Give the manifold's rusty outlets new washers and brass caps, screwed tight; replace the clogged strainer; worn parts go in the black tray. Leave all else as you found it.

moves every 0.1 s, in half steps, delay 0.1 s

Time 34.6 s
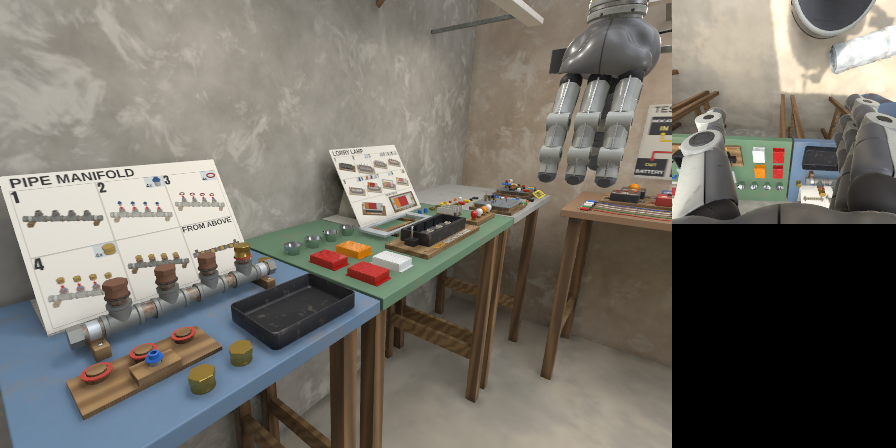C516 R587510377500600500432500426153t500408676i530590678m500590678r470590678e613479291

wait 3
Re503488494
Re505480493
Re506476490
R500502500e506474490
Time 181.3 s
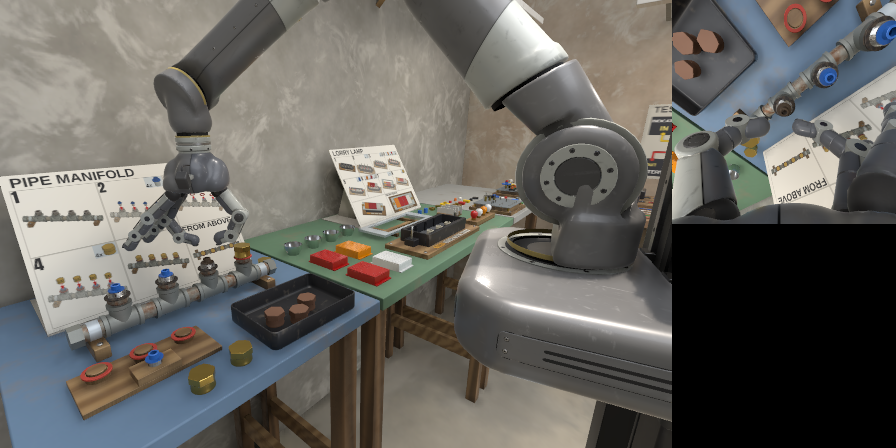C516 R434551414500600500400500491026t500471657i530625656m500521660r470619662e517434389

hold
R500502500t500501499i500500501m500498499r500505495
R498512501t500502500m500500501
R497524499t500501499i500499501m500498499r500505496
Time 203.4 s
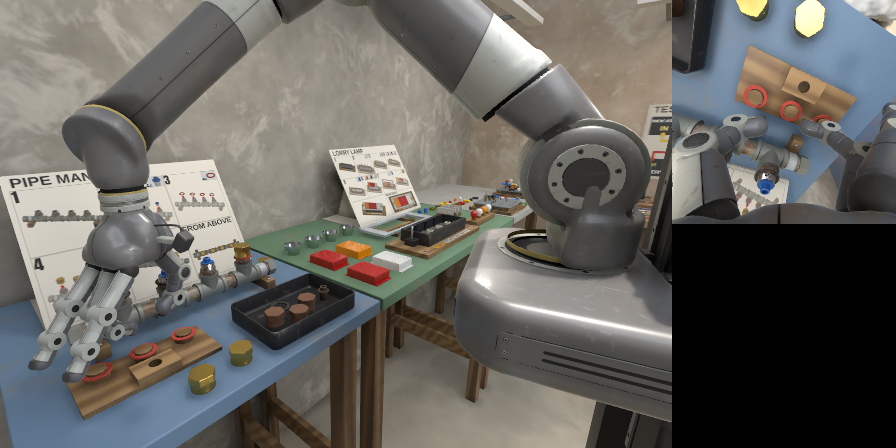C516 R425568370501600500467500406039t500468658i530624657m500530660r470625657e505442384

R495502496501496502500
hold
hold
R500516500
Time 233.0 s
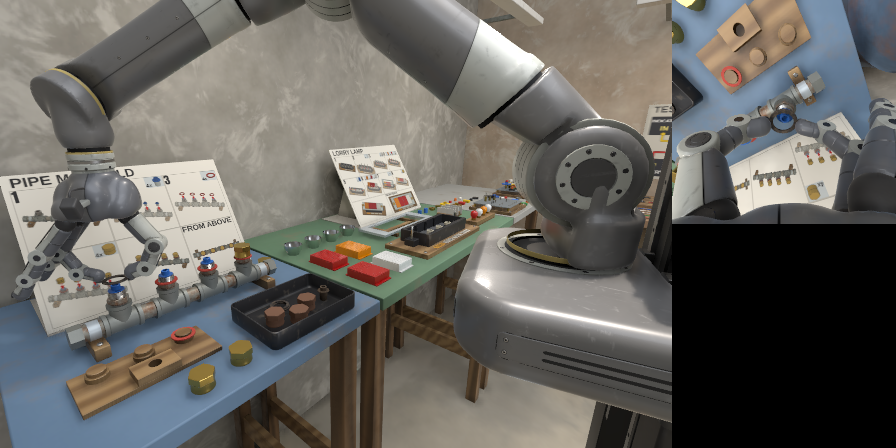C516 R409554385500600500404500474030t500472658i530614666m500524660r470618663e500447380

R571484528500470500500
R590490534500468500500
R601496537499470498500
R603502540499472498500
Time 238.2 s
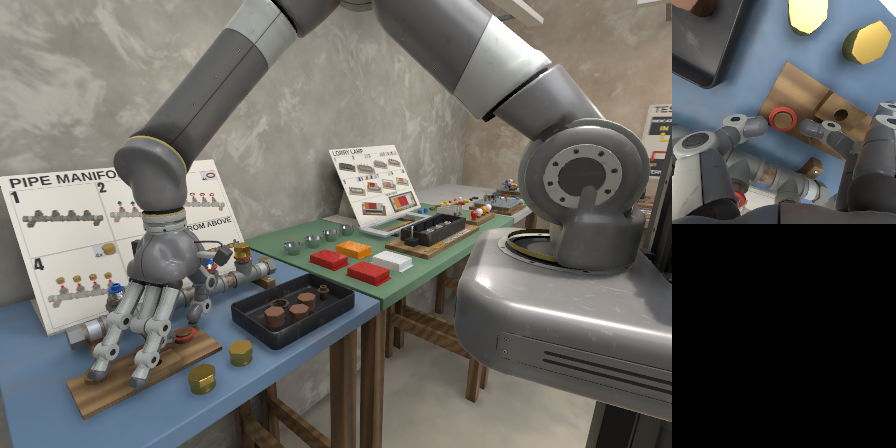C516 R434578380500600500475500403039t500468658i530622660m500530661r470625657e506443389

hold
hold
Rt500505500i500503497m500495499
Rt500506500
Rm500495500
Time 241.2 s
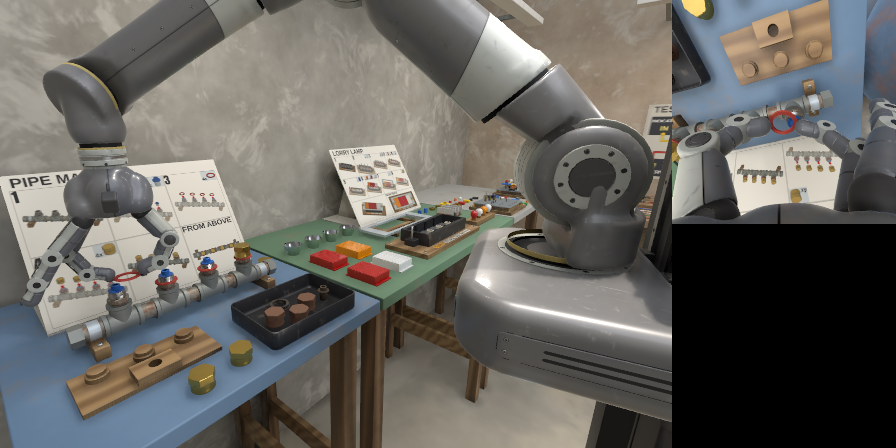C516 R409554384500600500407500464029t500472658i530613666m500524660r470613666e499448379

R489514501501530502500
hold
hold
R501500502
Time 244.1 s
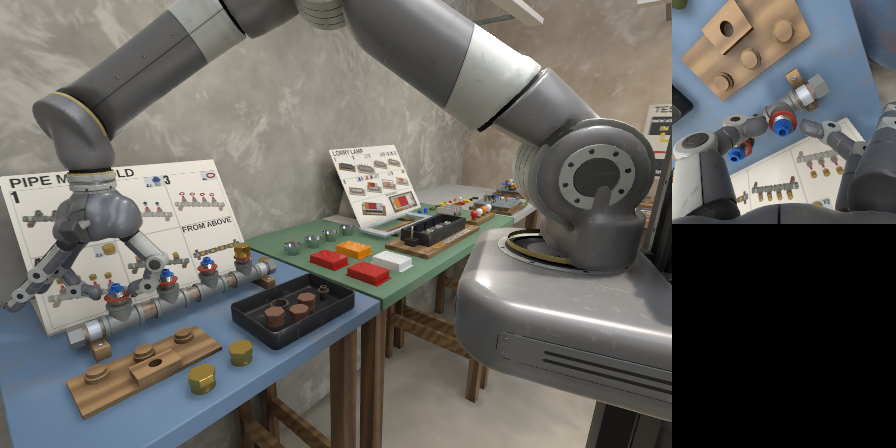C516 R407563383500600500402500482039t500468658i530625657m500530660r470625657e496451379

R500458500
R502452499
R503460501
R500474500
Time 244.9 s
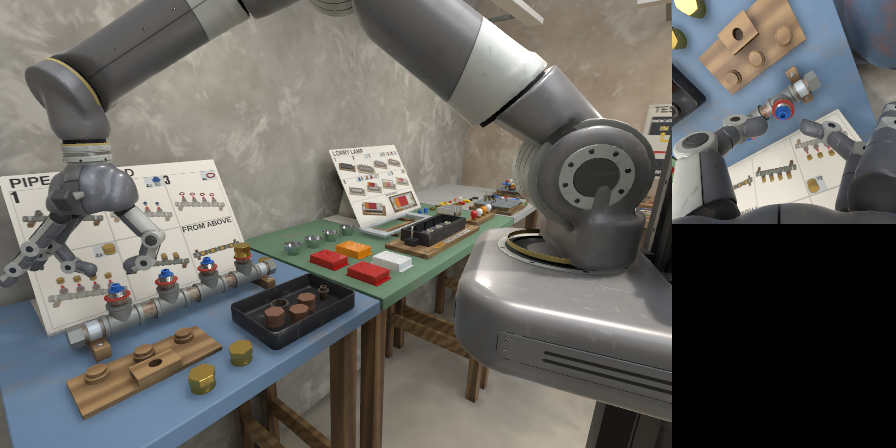C516 R407553383500600500402500482039t500468658i530625657m500530660r470625657e499447378

Rt500493508i500495504m500507507r500495504
Rt500477517i500485511m500526517r500485511
Rt500457520i500474517m500547518r500476516
Rt500449511i500472516m500551510r500472516
Rt500464504i500479511m500535502r500479511
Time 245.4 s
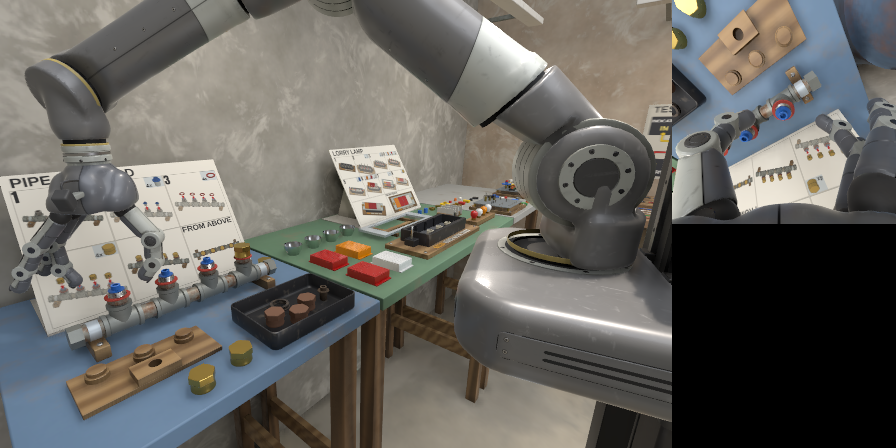C516 R407553383500600500402500482102t500440677i530607670m500564679r470607670e499447378

Rt500480499
Rt500489497m500505499
Rt500494498r500498501
R502500499500496500500t500501499i500495501m500496500r500494501
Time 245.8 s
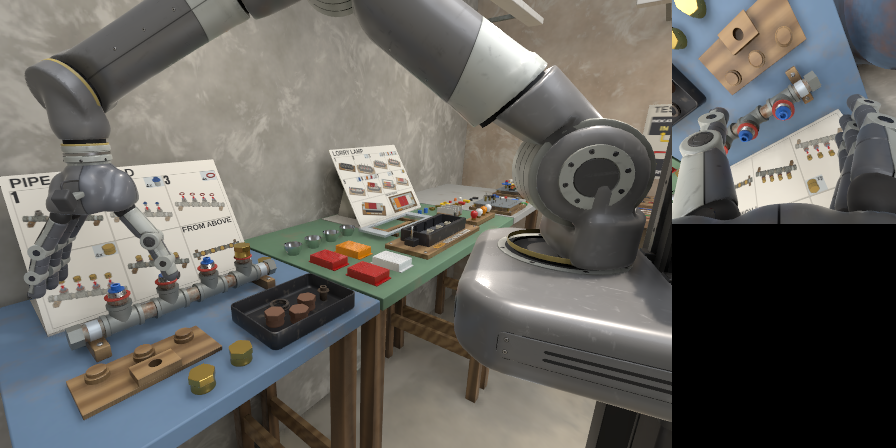C516 R407553383500600500402500482153t500410677i530591678m500590678r470591677e499447378

R517504490500476500500t500511499i500487500m500488500r500487500
R537510479500452500500i500488500m500488500r500488500
R558512465500434500500t500510499i500490499m500489499r500489499
R575516453500422500500t500507500i500489500m500489500r500489500
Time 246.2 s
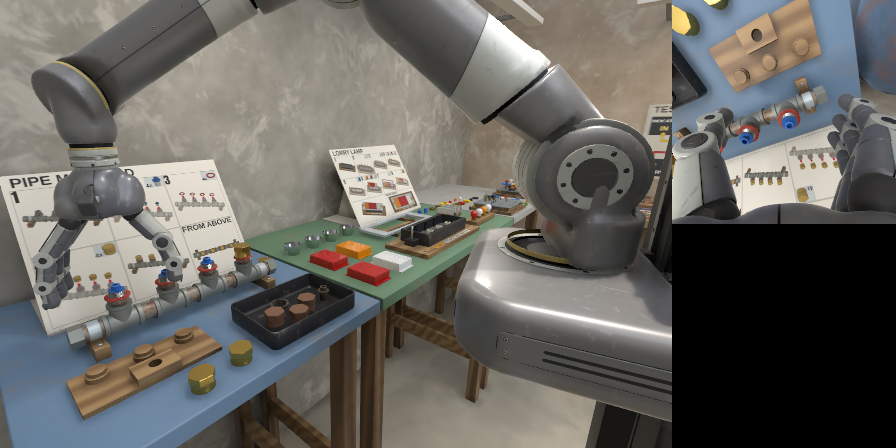C516 R414555379500600500413500451134t500420676i530578678m500577678r470577678e503443379

R584518445500420500500t500507500i500488500m500489500r500488500
R590520444500420500500t500506500i500488500m500488500r500488500
R591520441499420498500t500507500i500488500m500489500r500488500
R591522441499420498500t500507500i500488500m500488500r500488500
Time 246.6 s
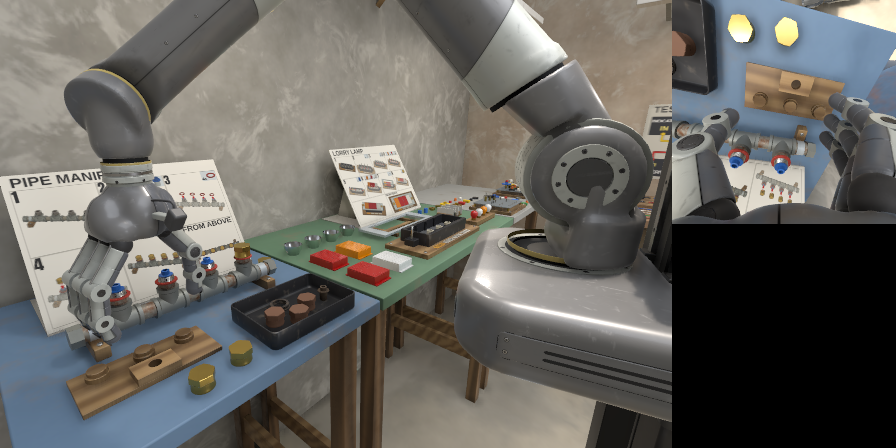C516 R433559366499600500458500409113t500427676i530564678m500563678r470563678e514433379

R585526447499416498500t500508500i500488500m500488500r500488500e532480507
R575526453501414497500t500509500i500488500m500488500r500488500e522488510
R552524466500416500500t500510500i500488500m500488500r500488500
R532522479499424498500t500511500i500488500m500488500r500488500
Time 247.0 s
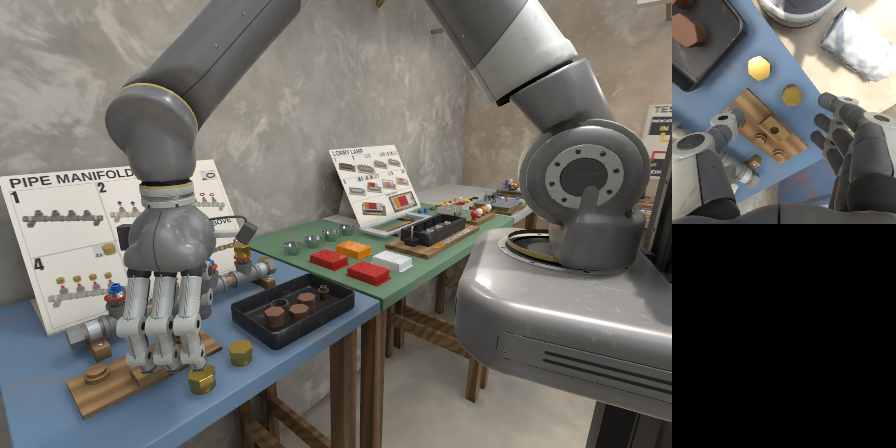C516 R448564357500600500514500401093t500435676i530551678m500551678r470551678e519430379

R514514492499456498500t500511500i500488500m500488500r500488500
R503506498499486498500t500511500i500488500m500488500r500488500
Rt500510500i500495500m500495500r500495500
Rt500511500i500495500m500495500r500495500
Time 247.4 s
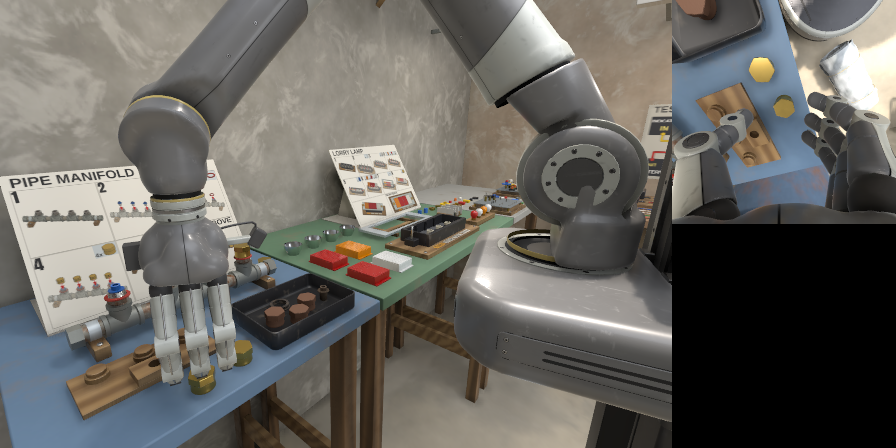C516 R451567355500600500542500409066t500448676i530536678m500536678r470536678e519431382

Rt500512500i500497500m500497500
Rt500512500
Rt500501499
Rt500508498i500495499m500495499r500495499
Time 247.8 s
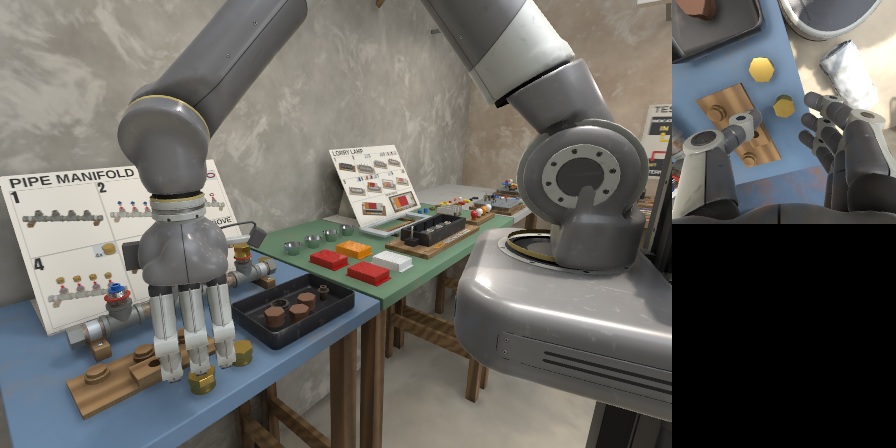C516 R451567355500600500541500409052t500459676i530534678m500534678r470534678e519431382

Rt500505500i500499500m500499500r500499500
R500508500t500509498i500496499m500496499r500497499
R501524502500502500500t500502500i500502500m500502500r500502500
R501534502t500501500
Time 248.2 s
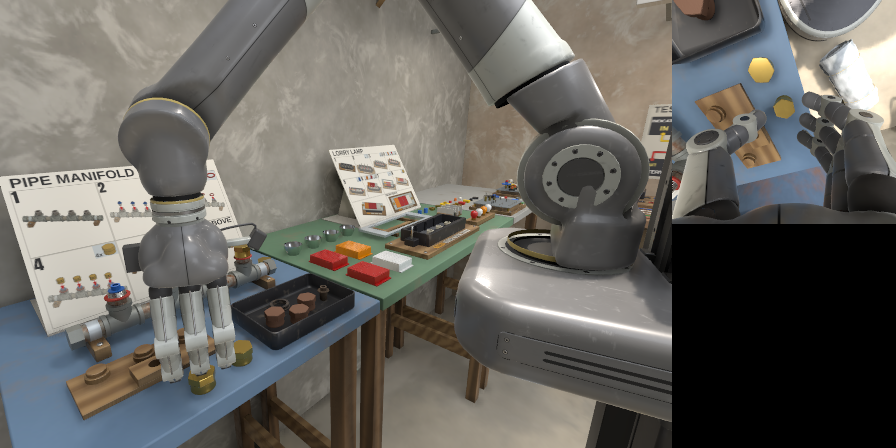C516 R451569355500600500541500409043t500465675i530531678m500531678r470531677e517432382

R500534500
R500528500
R500526500
R500520500
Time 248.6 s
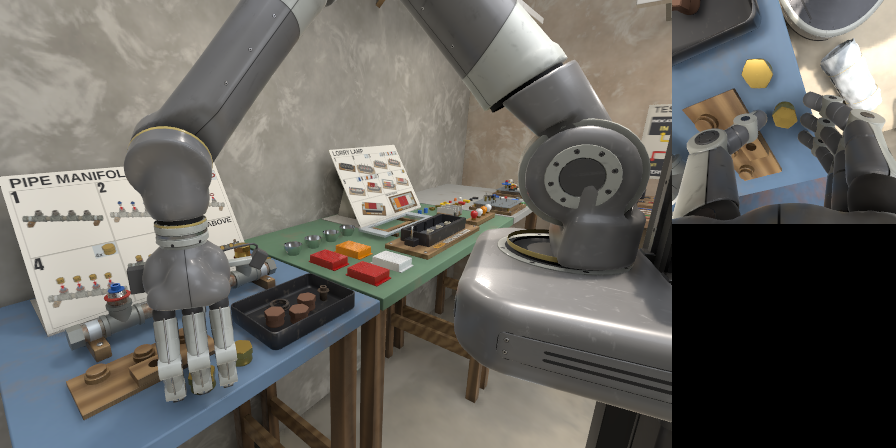C516 R451575355501600500540500409046t500464675i530533678m500533678r470533678e514434382

hold
hold
Rt500503500i500497500m500497500r500497500
R500500500t500511500i500489500m500489500r500489500
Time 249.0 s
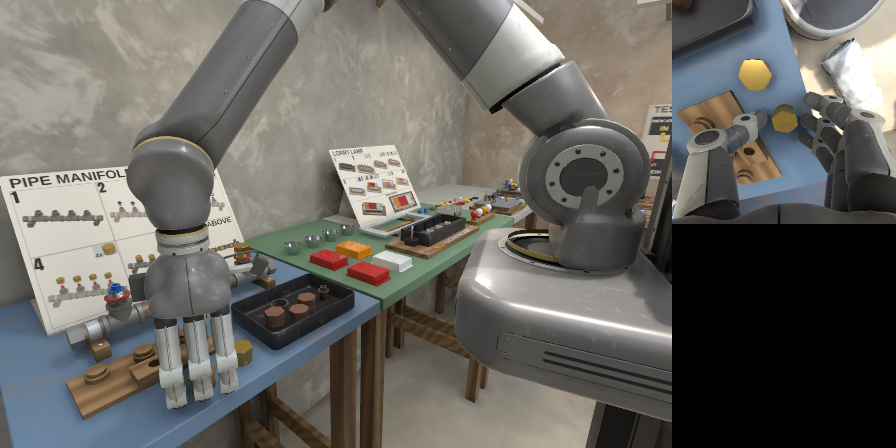C516 R451577355500600500541500409045t500465675i530533678m500533678r470533678e513436382

hold
Rt500511500i500489500m500489500r500489500
Rt500501500i500501500m500501500r500501500
Rt500504498i500501499m500498498r500501499
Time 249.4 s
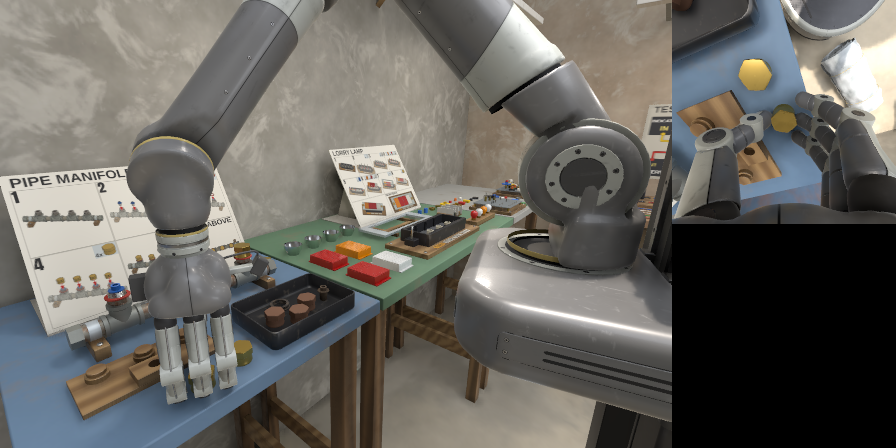C516 R451577355500600500541500409031t500472676i530522678m500526679r470522678e513436382

Rt500509496i500499499m500495498r500500499
Rt500511496i500496499m500492498r500497499
Rt500511497i500495499m500490498r500495499
Ri500496499m500489497
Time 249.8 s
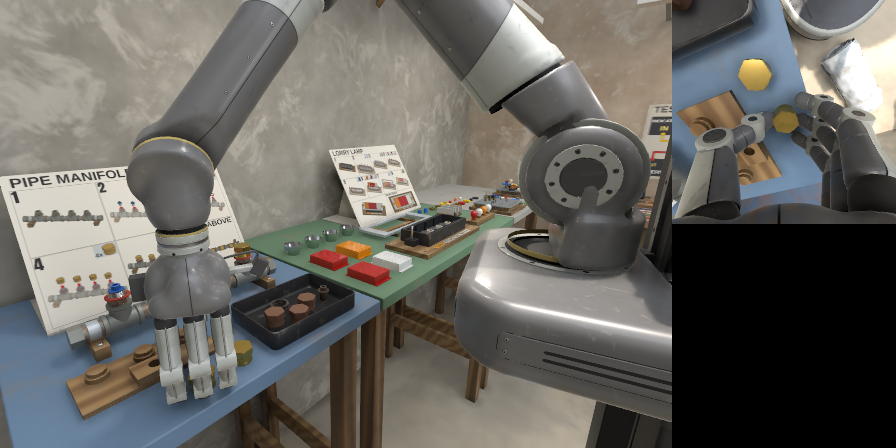C516 R451577355500600500541500409029t500476674i530521677m500528678r470521677e513436382

Rm500487497r500496500
Ri500498500
Ri500498500m500486497r500498500
R500498500t500509497m500486496
R500482500
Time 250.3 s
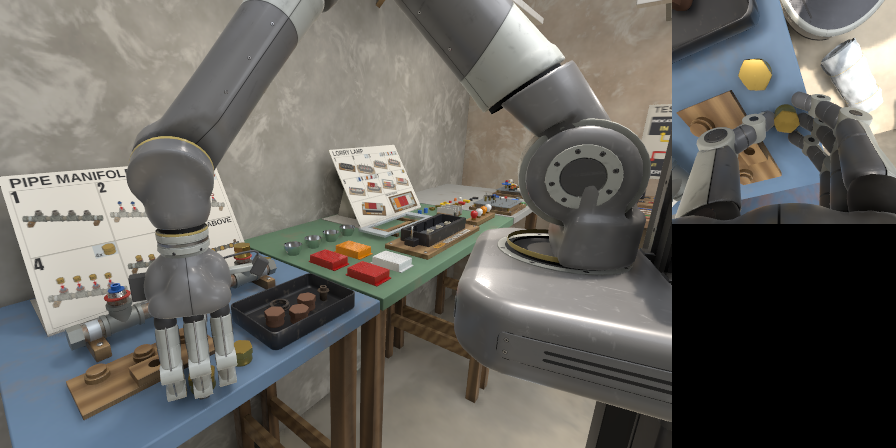C516 R451577355500600500541500409029t500476675i530518676m500528679r470518676e513436382

R497462502501496502500
R487438510501488502500
R471424519500482500500
R448422534499478498500
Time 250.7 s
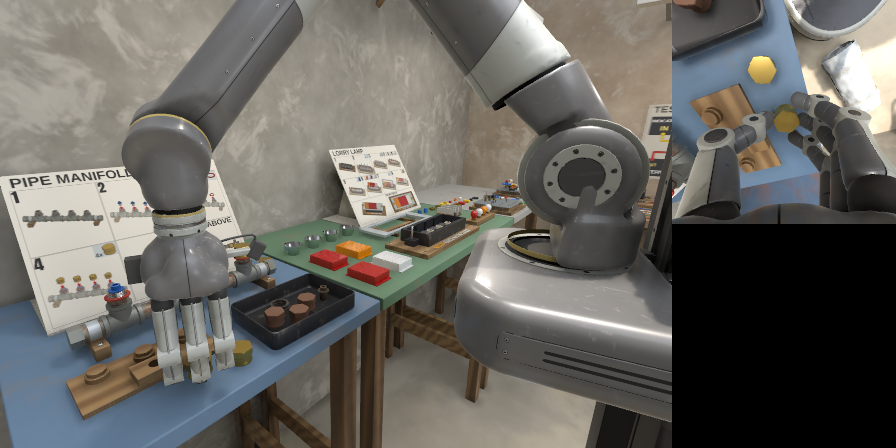C516 R450569356499600500544501410029t500476675i530517676m500528679r470517676e517432382

R428430548499476498500
R414442556500476500500
R407456560500478500500
R403468564500476500500
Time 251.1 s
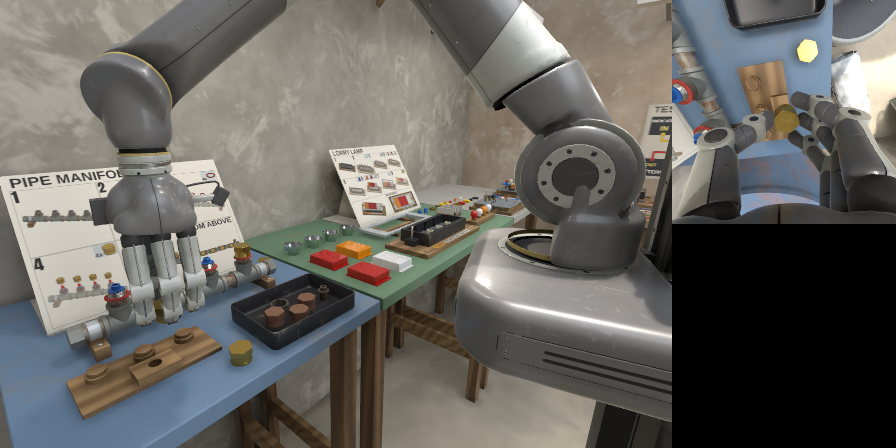C516 R433552367500600500561500421029t500476675i530517676m500528679r470517676e515436389

R403478564500476500500i500499500m500485496r500499500
R407488560500476500500
R419496551501476502500
R445510536501476502500
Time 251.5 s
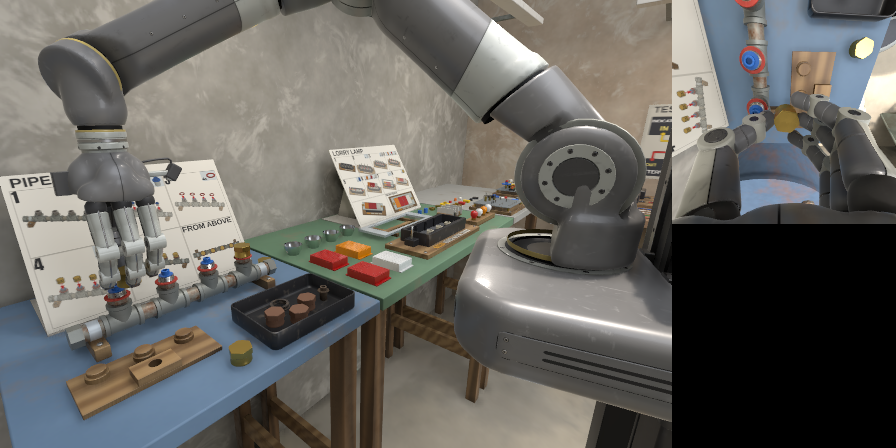C516 R415548379501600499573499432029t500476675i530516676m500528679r470517676e506445392

R471516521501480502500
R487512510502488503500
hold
hold
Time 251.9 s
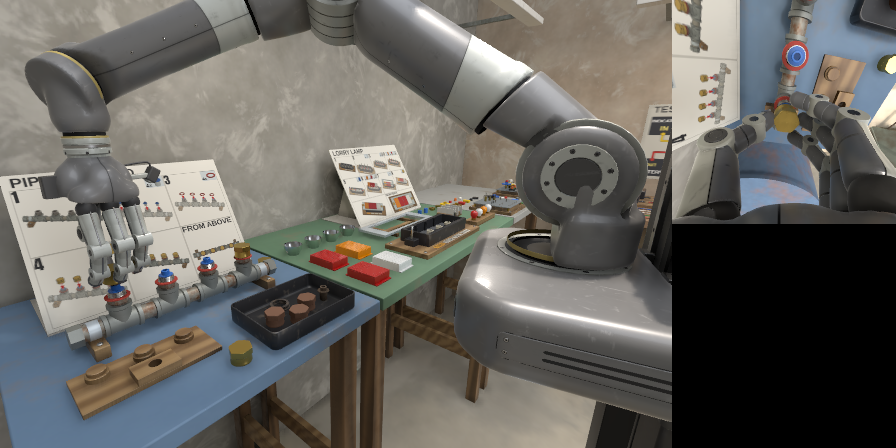C516 R406551385500600500582500443029t500476675i530516676m500528679r470516676e500452394

hold
R500508500
R502516499
R502518499
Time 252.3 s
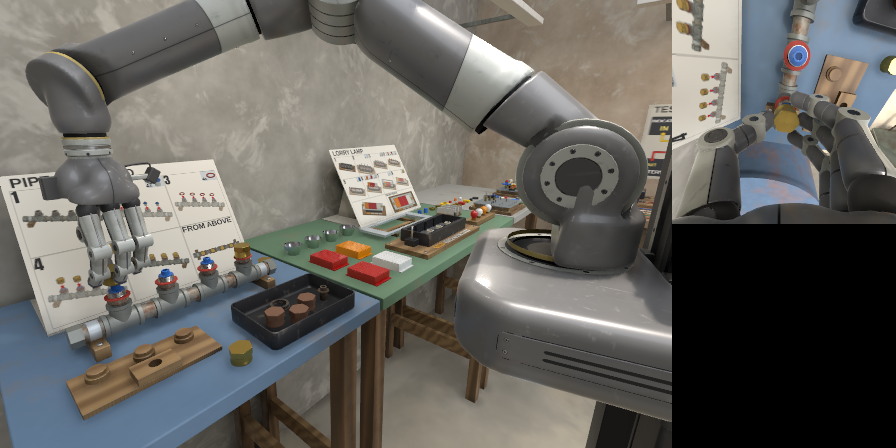C516 R406551385500600500582500443029t500476675i530516676m500528679r470516676e500452394

R500516500
R500510500t500509498m500484495
hold
hold
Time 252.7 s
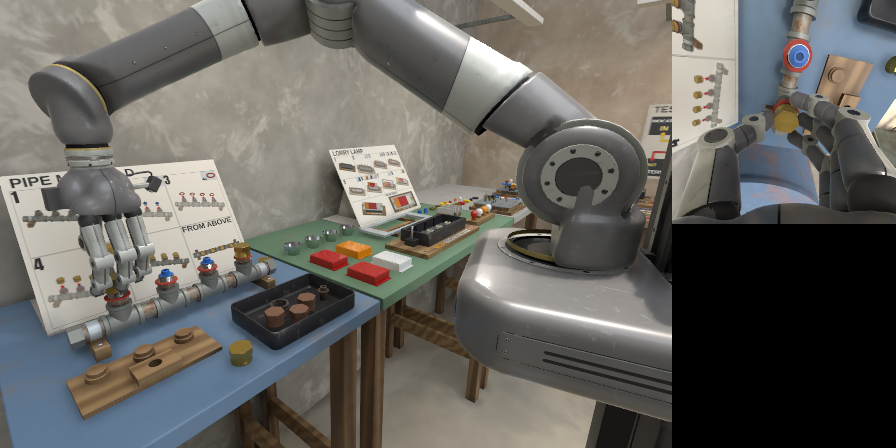C516 R406554384500600500582500443028t500476675i530516676m500527678r470516676e500453394

R500502500500542500500
R500502500500584500500
R500502500500600500500
R500502500500600500500
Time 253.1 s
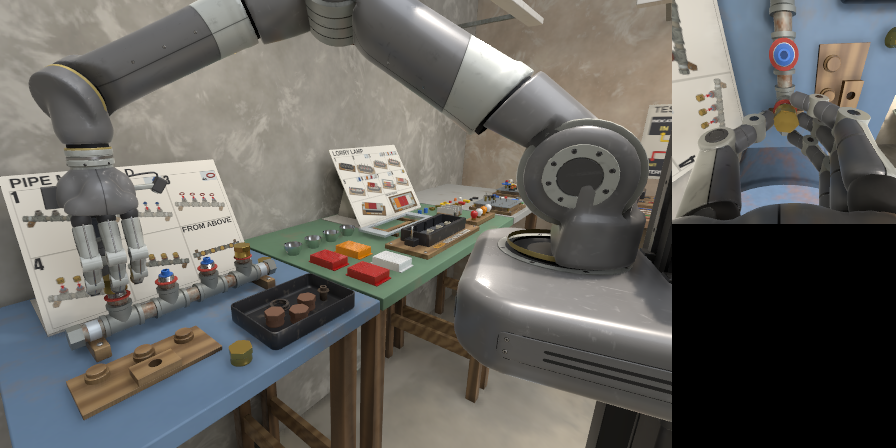C516 R406554385500600500561500421028t500476675i530516676m500527678r470516676e499453393

R499502498500600500500
R499502498500602500500
R499502498500604500500
R499502498500604500500
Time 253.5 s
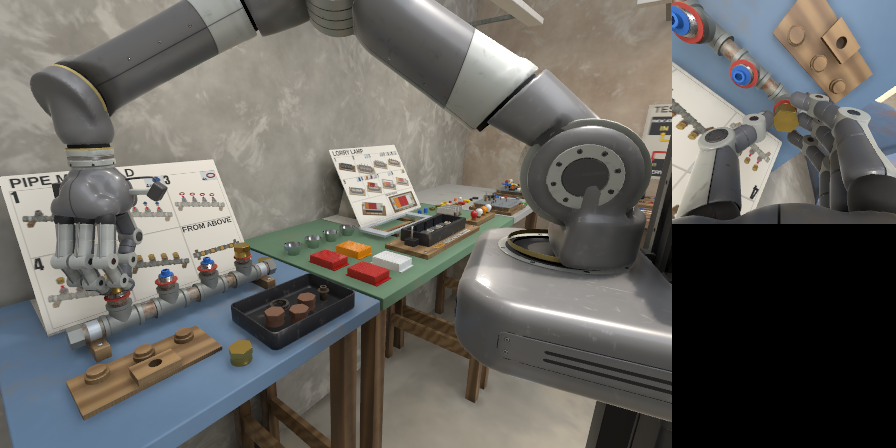C516 R407554385500600500478500402028t500476675i530516676m500527678r470516676e499450387

R497502499500604500500
R497502499500604500500
R497500499500604500500e496496481
R497502499500604500500t500511497i500499500r500499500
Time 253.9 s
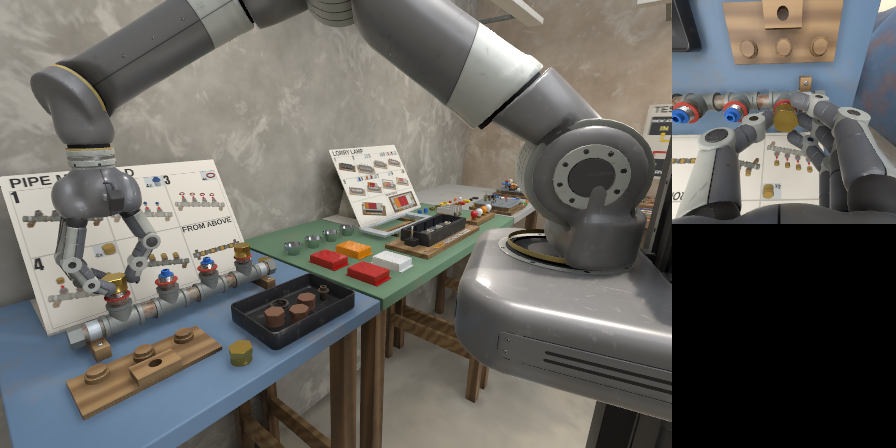C516 R407554384500600500415500447028t500475676i530516676m500526678r470516676e499449382

R497502499500604500500
R497500499500604500500
R497502502500604500500
R497502502501604502500
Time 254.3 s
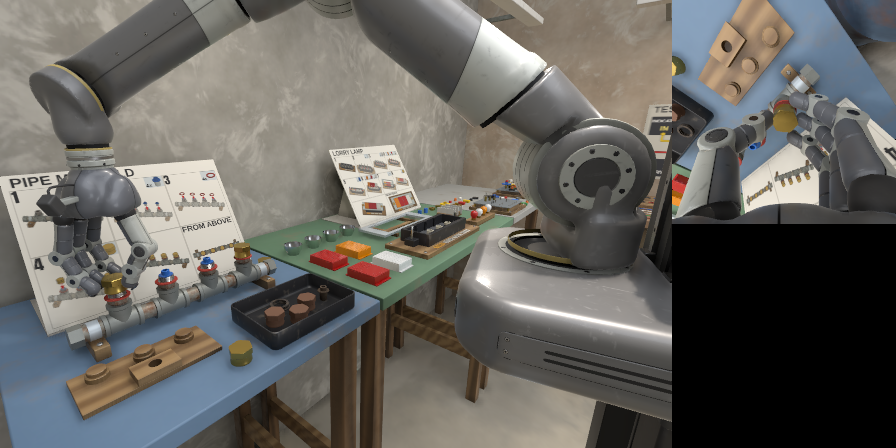C516 R407554384500600500401500514028t500475676i530515676m500526678r470516676e498448378

R498502501501604502500
R498502501500606500500
R499502503500608500500
R499502503500608500500
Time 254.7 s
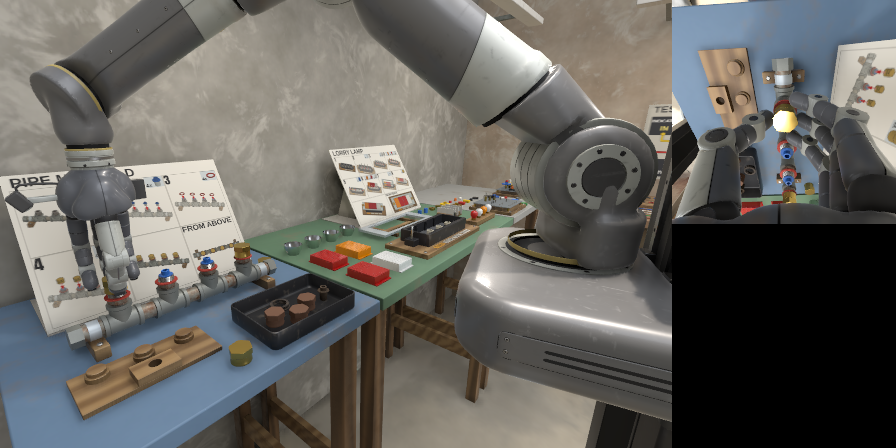C516 R407555384500600500450500587028t500475676i530515676m500526678r470515676e497447370

R499502503500608500500
R499502503502608499500
R499502503502608499500
R501502502500610500500
